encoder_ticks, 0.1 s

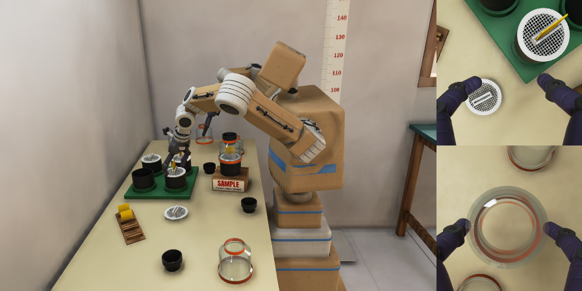R joints 138 65 -120 121 -75 1 -129, 427 -396 877, 41 2 -91, 4 -100 0, 84, tips 0 -53 146, 0 48 147. L joints 138 22 -127 100 -44 22 -132, 488 141 916, 29 -26 -92, -58 -81 5, 65, tips 0 41 146, 0 -40 146. Torso joints 345. Base. Camera 251 1204 1431, 6 -93 -37, -100 -5 -4
3623,2793,681,3420,1199,2062,578,84,0,-53,146,0,48,147,3622,2298,603,3187,1549,2303,551,65,0,41,146,0,-40,146,345,0,0,2048

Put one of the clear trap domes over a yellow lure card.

3642,2686,703,3414,1203,2108,678,69,0,-33,146,0,21,143,3594,2351,616,3260,1474,2193,648,65,0,41,146,0,-41,146,345,0,0,2048
